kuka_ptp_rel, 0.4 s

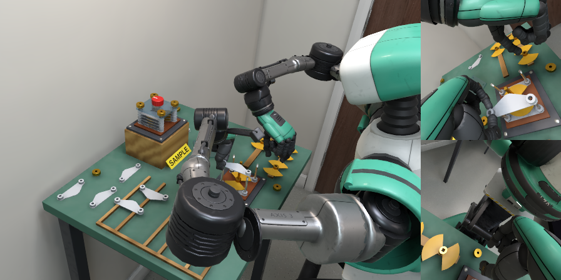R joints 107 39 -87 114 131 -100 -99, 327 -80 101, 1 1 -100, -100 3 -1, 14, tips 15 26 124, 15 67 125, 6 44 75, -10 40 66, -22 39 59. L joints 121 47 -105 118 109 -47 -13, 436 18 86, -1 0 -100, -21 98 0, 3, tips 18 -33 107, 18 -57 108, 7 -45 62, -10 -43 56, -22 -42 51. Torso joints 167. Base. Camera 127 748 709, 36 -74 -57, -87 -48 8

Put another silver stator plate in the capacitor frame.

R: PTP_REL {A1 -0.01, A2 0.07, A3 0.02, A4 0.05, A5 0.00, A6 0.00, A7 -0.02}
R: GRIP(14.5)
L: PTP_REL {A1 -0.11, A2 -0.45, A3 -0.02, A4 0.13, A5 -0.88, A6 0.67, A7 0.75}
L: GRIP(0.5)
